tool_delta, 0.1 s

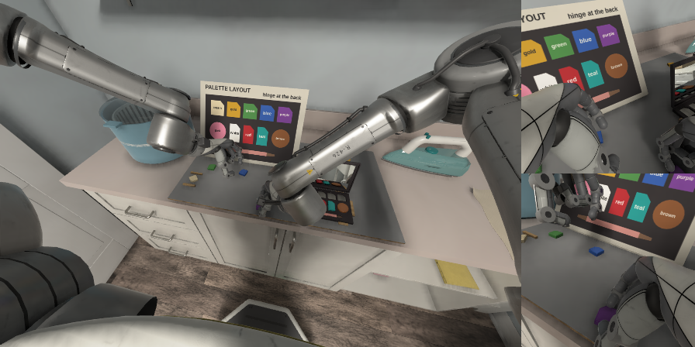R -1 506 325, -42 91 1, 4 0 100, 10, tips 17 32 122, 18 69 124, 7 47 77, -11 43 69. L -78 412 406, 43 89 -17, -36 -1 -93, 24, tips 15 -22 122, 17 -79 124, 7 -47 80, -11 -44 72. Base. Head 11 47. Camera 524, 0 73 68, 100 0 0

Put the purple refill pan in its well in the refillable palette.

R499500496499500501490t501506498i500496499m500500497r500500497 L500500500500500500499t500500500i500500500m500500499r500500500 B500500500
